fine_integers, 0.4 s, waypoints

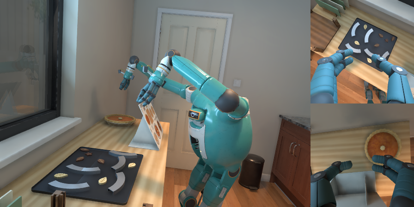R 520 -462 300, 29 -13 -95, -48 -88 -2, 42, tips 0 -30 129, 12 29 131, -12 29 131. L 577 242 345, 54 2 -84, 1 -100 -1, 44, tips 0 31 146, 12 -30 146, -12 -30 146. Base. Camera 850 1132 496, -35 -92 -17, -94 34 10
51967,-46227,29986,29471,-7583,4851,4166,0,-3014,12946,1152,2854,13068,-1151,2870,13058,57710,24156,34509,-29992,-148,-8826,4368,0,3109,14563,1151,-2969,14649,-1151,-2969,14649,0,0,0

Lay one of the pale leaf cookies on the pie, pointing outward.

55640,-32374,33488,29403,-4690,7335,4174,0,-3046,12932,1152,2903,13055,-1151,2879,13048,57722,24164,34507,-29998,-145,-8831,4401,0,3137,14569,1152,-3002,14655,-1152,-3002,14655,9,13,0
